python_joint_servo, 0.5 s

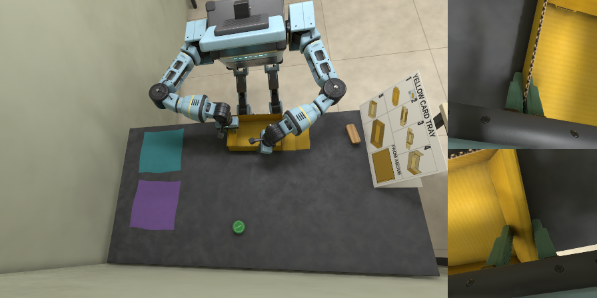R joints 124 36 -98 113 -90 82 80, 457 -126 843, 0 2 -100, -5 -100 -2, 30. L joints 110 23 -84 84 -87 69 -35, 559 14 822, -2 -42 -91, -100 5 -1, 2. Torso joints 344. Base. Camera 1021 103 2036, -36 -20 -91, -2 98 -21
right.servo_j([2.168, 0.624, -1.705, 1.976, -1.570, 1.435, 1.396])
right.gripper.move(0.030)
left.servo_j([1.916, 0.402, -1.467, 1.468, -1.520, 1.208, -0.608])
left.gripper.move(0.002)
torso.move(0.344)
base.move(0.000, 0.000, 0.000)

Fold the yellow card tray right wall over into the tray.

right.servo_j([2.133, 0.602, -1.728, 1.960, -1.613, 1.417, 1.398])
right.gripper.move(0.035)
left.servo_j([1.903, 0.400, -1.473, 1.462, -1.528, 1.196, -0.607])
left.gripper.move(0.000)
